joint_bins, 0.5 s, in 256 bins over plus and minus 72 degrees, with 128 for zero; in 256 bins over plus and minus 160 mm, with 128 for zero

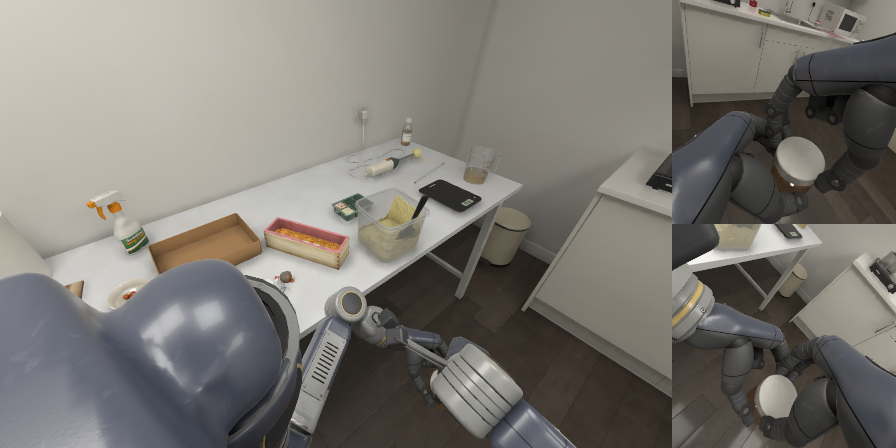R joints -7 58 -76 98 23 -97 73, 387 129 140, -2 0 -100, 96 27 -2, 46, tips 18 12 124, 23 74 126, 6 74 125, -10 43 56, -22 42 51. L joints 32 -3 -5 106 61 -91 -9, 389 132 103, -14 -79 -60, -98 17 0, 44, tips 17 -12 125, 23 -72 126, 7 -71 126, -10 -43 56, -22 -41 51. Torso joints 653. Camera 86 69 677, 49 62 -61, 79 -62 0

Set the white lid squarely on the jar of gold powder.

127 129 129 129 129 127 127 142 127 109 130 129 139 130 128 139 131 128 128 128 128 128 128 128 128 128 128 128 128 128 78 128 128 128 128 128 128 128 128 128 128 128 128 128 128 128 128
